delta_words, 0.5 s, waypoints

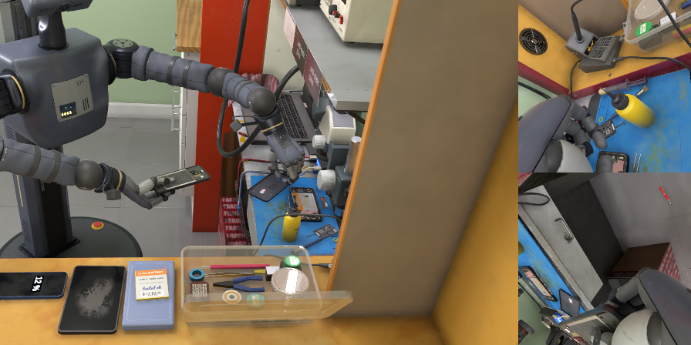R -142 839 1185, 83 -16 54, 21 98 -4, 1, tips 15 37 124, 21 53 125, 4 53 125, -12 50 119, -27 49 109. L 148 821 1212, 12 99 4, -63 5 77, 1, tips 18 -34 106, 19 -57 107, 6 -43 74, -10 -40 66, -21 -39 59. Camera 1711, 6 55 83, 99 -10 0

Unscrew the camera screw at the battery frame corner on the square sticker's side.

R right 191 down 21 away 13 tipaway 1 cw 13 tipleft 1 close 1t502528487i498478489m500497499r501496498l500500500 L right 18 down 10 away 2 tipnear 2 ccw 3 tipleft 7 open 1t500500501i500497501m500500501r500500501l500500500
